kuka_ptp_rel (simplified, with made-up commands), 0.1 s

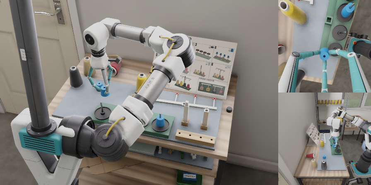R joints 127 27 -106 102 -69 82 89, 504 -10 137, 1 0 -100, -94 34 -1, 29, tips 0 -22 199, 19 11 199, -16 9 199. Torso joints 196. Base. Camera -488 -485 1103, 70 22 -68, 26 -96 -4

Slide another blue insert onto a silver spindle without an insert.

PTP_REL {A1 0.34, A2 0.32, A3 0.30, A4 1.90, A5 0.17, A6 -0.24, A7 1.56}
GRIP(14.2)
